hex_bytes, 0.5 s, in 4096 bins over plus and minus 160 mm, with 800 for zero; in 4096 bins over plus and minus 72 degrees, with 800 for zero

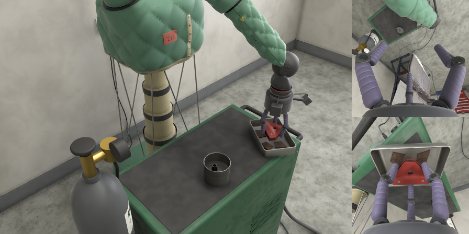R 301 716 842, 0 100 0, 61 0 -79, 57. L 182 167 786, 0 100 0, 75 0 66, 102. Camera 1510, -2 61 79, 100 4 0

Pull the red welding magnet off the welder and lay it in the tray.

80480D91180D8007FF4BD7FC800802800800800001
